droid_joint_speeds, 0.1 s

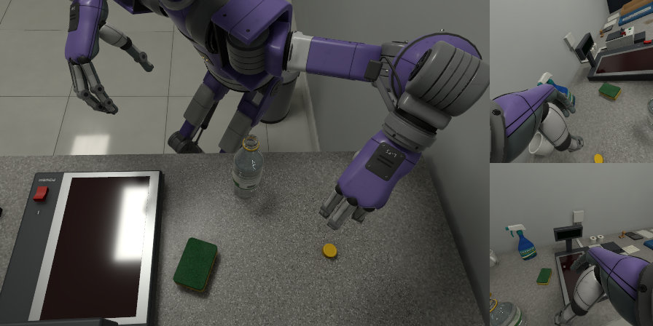R joints 143 11 -63 109 -94 84 -76, 362 165 1206, -19 50 -85, 97 22 -9, 85, tips 15 -3 124, 21 97 126, 4 97 125, -12 98 122. L joints 111 119 -42 98 109 -92 -8, 264 549 1165, 0 0 -100, -100 -7 0, 47, tips 15 -15 124, 24 -77 125, 6 -78 125, -10 -40 66. Torso joints 371. Camera 537 556 1638, -40 -30 -87, -67 74 6

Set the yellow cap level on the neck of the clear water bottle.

[-0.53, -0.03, -0.15, 0.44, -0.65, -0.61, 0.45, 0.11, 0.000, 0.000, 0.000, 0.000, 0.000, 0.000, 0.000, 0.000, 0.000, 0.000, 0.000, 0.000, 0.25, 0.24, -0.70, 0.11, -0.04, 0.41, -0.26, 0.54, -0.005, 0.059, 0.009, 0.004, -0.027, 0.004, 0.000, -0.029, 0.010, -0.005, 0.000, 0.014, 0.000]
